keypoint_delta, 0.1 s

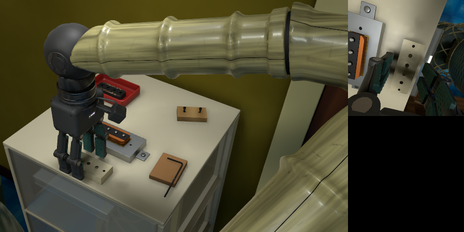R -137 535 521, -1 100 -1, -47 -1 -88, 58. Camera 1446, 4 63 78, 100 -7 0

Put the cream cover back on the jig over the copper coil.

R500511499499500500499500500
